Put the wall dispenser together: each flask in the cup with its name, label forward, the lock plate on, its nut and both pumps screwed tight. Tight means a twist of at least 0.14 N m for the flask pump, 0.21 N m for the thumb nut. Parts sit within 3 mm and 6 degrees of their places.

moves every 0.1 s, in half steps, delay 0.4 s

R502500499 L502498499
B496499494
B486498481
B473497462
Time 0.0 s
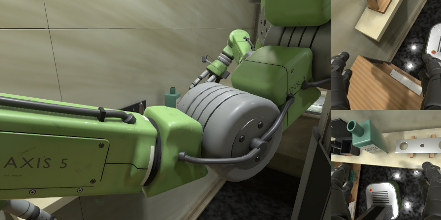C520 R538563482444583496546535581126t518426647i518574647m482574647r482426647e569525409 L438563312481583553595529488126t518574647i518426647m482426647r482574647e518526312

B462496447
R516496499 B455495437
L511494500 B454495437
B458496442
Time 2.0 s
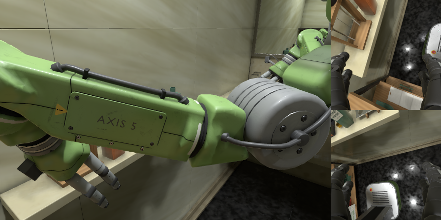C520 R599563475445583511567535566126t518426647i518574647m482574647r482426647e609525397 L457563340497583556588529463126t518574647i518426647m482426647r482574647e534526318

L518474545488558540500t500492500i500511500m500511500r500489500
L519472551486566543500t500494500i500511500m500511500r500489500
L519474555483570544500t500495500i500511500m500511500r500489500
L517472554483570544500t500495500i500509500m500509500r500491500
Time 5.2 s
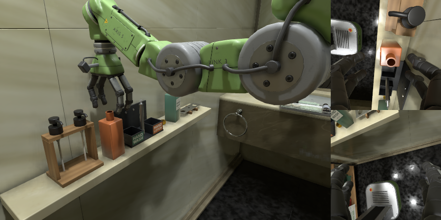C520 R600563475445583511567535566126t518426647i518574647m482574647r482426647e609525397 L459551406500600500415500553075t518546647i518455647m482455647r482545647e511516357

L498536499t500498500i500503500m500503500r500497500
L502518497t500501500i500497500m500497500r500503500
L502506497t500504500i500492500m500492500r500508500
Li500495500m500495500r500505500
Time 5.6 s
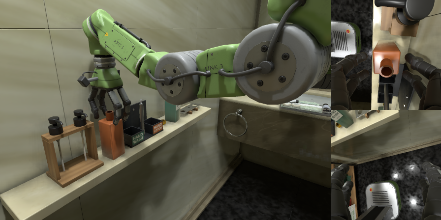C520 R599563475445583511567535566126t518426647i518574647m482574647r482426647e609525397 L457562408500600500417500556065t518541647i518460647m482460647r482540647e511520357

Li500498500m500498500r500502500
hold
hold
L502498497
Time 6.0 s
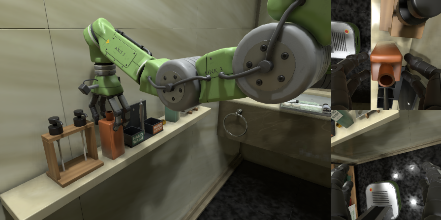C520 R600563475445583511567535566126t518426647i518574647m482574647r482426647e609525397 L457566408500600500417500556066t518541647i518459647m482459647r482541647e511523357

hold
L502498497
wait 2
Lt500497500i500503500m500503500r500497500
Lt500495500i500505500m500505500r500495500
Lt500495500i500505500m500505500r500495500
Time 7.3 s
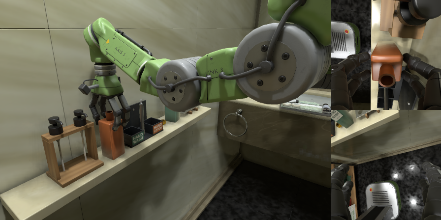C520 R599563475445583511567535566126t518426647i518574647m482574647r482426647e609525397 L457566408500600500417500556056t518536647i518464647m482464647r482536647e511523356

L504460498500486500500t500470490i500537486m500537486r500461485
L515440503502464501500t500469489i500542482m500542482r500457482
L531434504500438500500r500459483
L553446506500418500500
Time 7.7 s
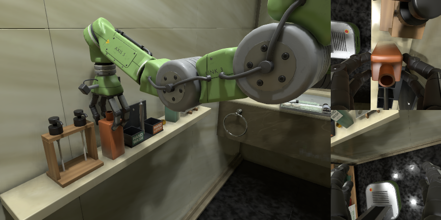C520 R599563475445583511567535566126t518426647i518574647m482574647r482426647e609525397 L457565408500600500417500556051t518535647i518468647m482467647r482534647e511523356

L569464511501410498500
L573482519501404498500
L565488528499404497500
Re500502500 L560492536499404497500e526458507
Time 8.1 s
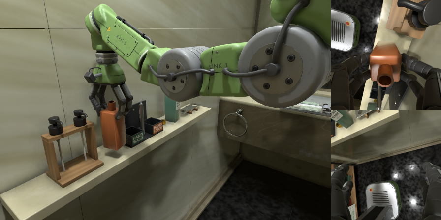C520 R599563475445583511567535566126t518426647i518574647m482574647r482426647e609525397 L460556408499600500406499534047t518531646i518468646m482468646r482531646e513517356

L554492542501404498500
L547492545500404500500
L544492546500404500500
L542488549500404500500e508476529
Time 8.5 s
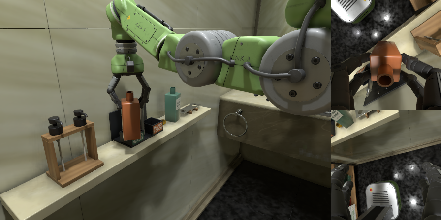C520 R600563475445583511567535566126t518426647i518574647m482574647r482426647e609525397 L474551412500600500405500468047t518531646i518468646m482468646r482531646e521510355

L540488552501404498500
L535488556503404499500e504482538
L528490559502404501500e499486545
L517492566500404500500e493486555
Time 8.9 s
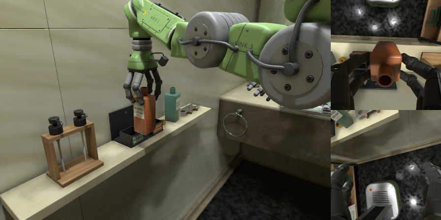C520 R599563476445583511567535566126t518426647i518574647m482574647r482426647e609525397 L484550422500600500447500415047t518531646i518468646m482468646r482531646e525503358

Re500492500 L502490570501406498500e483482563
Re500488500 L482494567503414499500e474486562
L467498558502426501500
L470508538502446501500
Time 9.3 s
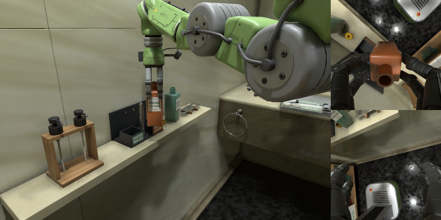C520 R600563475445583511567535566126t518426647i518574647m482574647r482426647e609526397 L491549434500600500513500401047t518531646i518468646m482468646r482531646e526499366

L480512520503464502500
L492510505502482501500
L498502499
Le498510499
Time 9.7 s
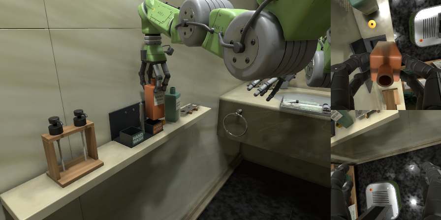C520 R600563476445583511567536566126t518426647i518574647m482574647r482426647e609524397 L489548448501600499568499426047t518531646i518468646m482468646r482531646e521494379

hold
L499498497502500501500
hold
L501496496
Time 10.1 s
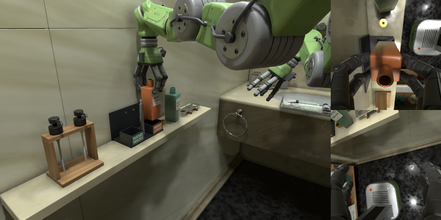C520 R600563475445583511567535566126t518426647i518574647m482574647r482426647e609524397 L486550452500600499579499439047t518531646i518468646m482468646r482531646e519493382

hold
hold
hold
hold
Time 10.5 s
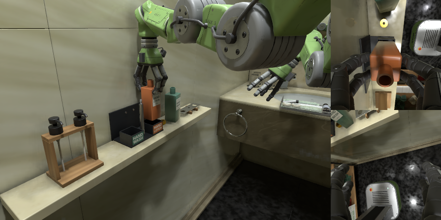C520 R600563476445583511567536566126t518426647i518574647m482574647r482426647e609524397 L486551452500600500579500439047t518531646i518468646m482468646r482531646e519494382

L501508496503500499500
L500520493504498501500
L500536493
L501544496
L502550497
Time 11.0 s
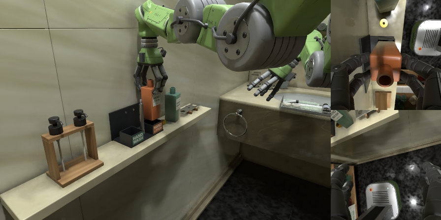C520 R600563476445583511567536566126t518426647i518574647m482574647r482426647e609524397 L486551452500600500579500439047t518531646i518468646m482468646r482531646e519494382

L501544498
L501526498
hold
L501496496
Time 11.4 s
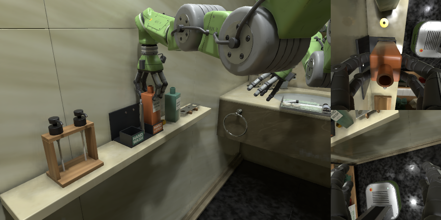C520 R600563475445583511567535566126t518426647i518574647m482574647r482426647e609524397 L486558451500600502580501440047t518531646i518468646m482468646r482531646e520499380

hold
R499498497500498500500t500503500i500497500m500497500r500502500 L501498496t500478493i500533488m500533488r500469489
R493492500504490498500t500508500i500492500m500492500r500508500 Lt500492499i500512498m500512498r500489498
R482486502510478495500t500512500i500488500m500488500r500512500 Lt500501500i500499500m500499500r500501500
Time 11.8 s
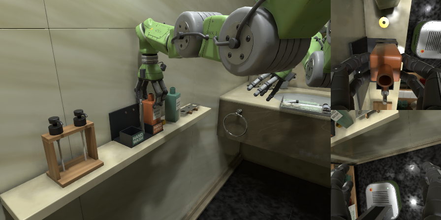C520 R600563476445583511567536566126t518426647i518574647m482574647r482426647e609524397 L486564451500600502580501440047t518531646i518468646m482468646r482531646e520502380

R470478506519460489500t500510500i500489500m500489500r500511500 Lt500501500i500499500m500499500r500501500
R457472508526444486500t500508500i500489500m500489500r500511500 Lt500502500i500499500m500499500r500501500
R446464510530432484500t500506500i500489500m500489500r500511500 Lt500502500i500499500m500499500r500502500
R439462513531424485500t500505500i500489500m500489500r500511500 L501498496t500503500i500497500m500497500r500503500
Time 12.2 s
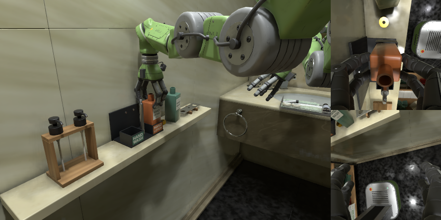C520 R598562476445583510564534569120t518432647i518568647m482568647r482432647e609524398 L486564451500600502580502440049t518532646i518467647m482467647r482532646e520502380

R434462514533420486500t500506500i500496500m500496500r500509500 L501486496i500497500m500497500r500503500
R432464513533418486500t500507500i500496500m500496500r500504500e497494527 L501472496m500498500e499494502
R430466512532418487500t500508500i500497500m500497500r500503500 L501450496t500501500i500499500
R429468511532418487500t500503500i500488499m500488499r500511499 L500436486501498503500r500501500
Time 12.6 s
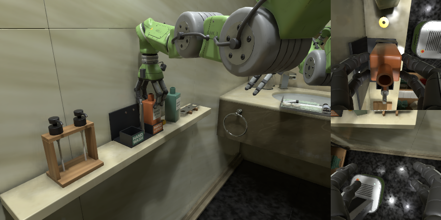C520 R591558478450587505538516591098t518442647i518556647m482556647r482444647e610524401 L486564451500600502580501440054t518534646i518465647m482465647r482534646e520502380

R427472510531418489500t500498500i500499500m500499500r500501500 L497434457504498505500t500501500
R425476509530418491500t500501500i500501500m500501500 L494444425505496508500
R423480505530418491500 L484458399505494508500
R421484504532418492500 L474472390506494509500
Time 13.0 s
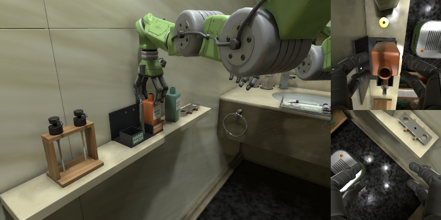C520 R577551481459591499481492598083t518450647i518549647m482549647r482452647e609521409 L486559451499600502580502440058t518536646i518462647m482463647r482536646e520500380

R420490503529416492500e463492531 L460482388506494509500e512532419
R418494502529416492500e461480523 L449484395505492510500e508530429
R416500500529416492500e460482517 L440484401505492510500e503526437
R416504498529416492500 L433484404507494512500
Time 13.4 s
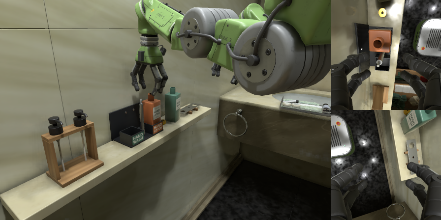C520 R561546483468595497428477566079t518452647i518547647m482547647r482454647e603520418 L484547439494600506581508442059t518537646i518462647m482463647r482537646e523501368

R415508495527416491500 L428482408507494512500
R413508491526416493500 L425482413507492512500
R412512488526416493500 L421482423505492510500
R413512487526418493500 L421484434506494509500
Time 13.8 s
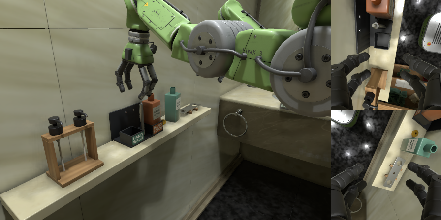C520 R544545484475597499404475508079t518453647i518547647m482547647r482453647e595517424 L474543418486598511583517447059t518537646i518462647m482463647r482537646e526508352

R420512484523426494500 L427486448505496508500
R432510484519436496500 L440488461504496505500
R452508486514452497500 L458490473502498504500
R470504490510468499500 L475494484
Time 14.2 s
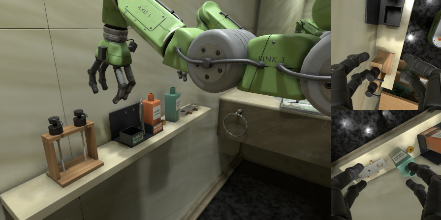C520 R526548483480598503416485447079t518453647i518547647m482547647r482453647e584520428 L459540400478596515584526452059t518537646i518462647m482463647r482537646e524511343

R489502495 L489496491
R499500497502496501500
hold
L503498499
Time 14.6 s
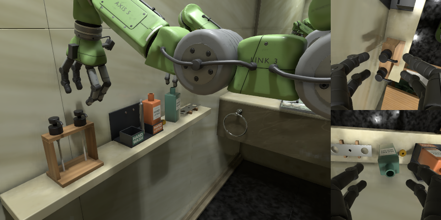C520 R511550480482598508449498414079t518453647i518547647m482547647r482453647e575522429 L445538392475595518584531455059t518537646i518462647m482463647r482537646e519510341

Le494518506
hold
hold
R504496498
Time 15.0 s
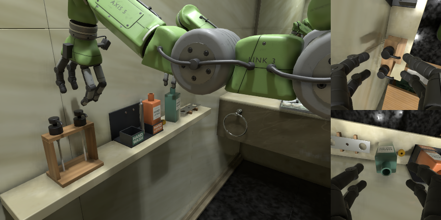C520 R510551480481598509455500411079t518453647i518547647m482547647r482453647e574523429 L444537391474595518583531455059t518537646i518462647m482463647r482537646e518510341

hold
hold
hold
hold
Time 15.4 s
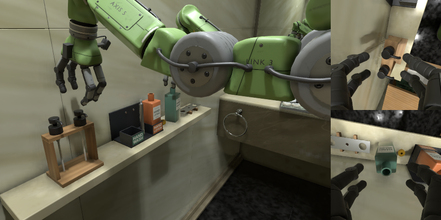C520 R510551480481598509455500411079t518453647i518547647m482547647r482453647e574523429 L443537391474595518583531455059t518537646i518462647m482463647r482537646e518511341

R498516499t500504500i500495500m500495500r500504500
R494534501
R492552502t500504500r500504500
R490562505t500503500i500497500m500497500r500503500
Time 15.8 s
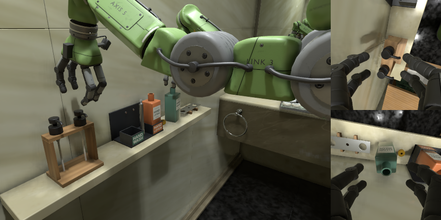C520 R510550480481598509455500411079t518453647i518547647m482547647r482453647e574523429 L444537391474595518583531455059t518537646i518462647m482463647r482537646e518511341

R491556503t500503499i500495499m500495499r500505499
R494540501t500510499i500485498m500485498r500515498
R497518501t500502500i500496500m500496500r500503500
Rt500498500i500504500m500504500r500497500
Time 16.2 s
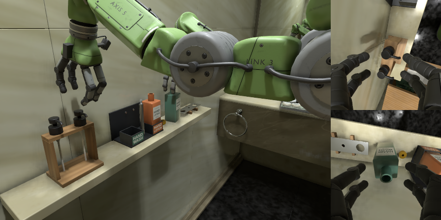C520 R508559480482598509455499411070t518457647i518543647m482543647r482457647e574526429 L443537391474595518583531455059t518537646i518462647m482463647r482537646e518511341

Ri500508501m500508501r500492501
Rt500498500r500495500
Rt500503500i500496500m500496500r500504500
Rt500505500i500495500m500495500r500505500
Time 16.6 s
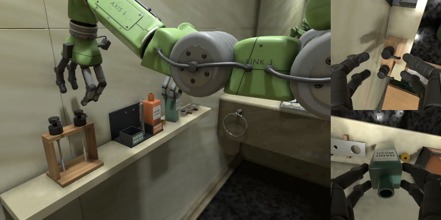C520 R507566481481598509455500411056t518462647i518535646m482535646r482465646e574529428 L443537391474595518583531455059t518537646i518462647m482463647r482537646e518511341

Rt500505500i500495500m500495500r500505500
Rt500505500i500495500m500495500r500505500
Rt500505500i500495500m500495500r500505500
Rt500505500i500495500m500495500r500505500
